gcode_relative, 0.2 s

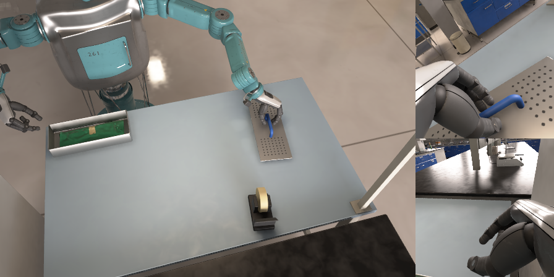R 478 -290 1021, 20 68 -71, 96 -28 0, 14, tips 15 27 125, 15 67 125, 7 44 74. L 681 496 866, 25 -7 -97, -29 -96 0, 21, tips 15 -27 124, 21 -63 126, 4 -63 126. Base. Camera 1350 -39 1935, -53 22 -82, 39 92 -1

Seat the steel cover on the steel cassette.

T1 G91 G1 X0.0 Y0.0 Z0.0 A0.0 B0.0 C0.0 S13.4
T2 G91 G1 X0.3 Y0.4 Z-1.7 A0.0 B0.0 C0.0 S12.1
T2 M100 (thumb) 0.1 -3.3 0.6
T2 M100 (index) 0.0 3.7 0.1
T2 M100 (middle) 0.0 3.8 0.1
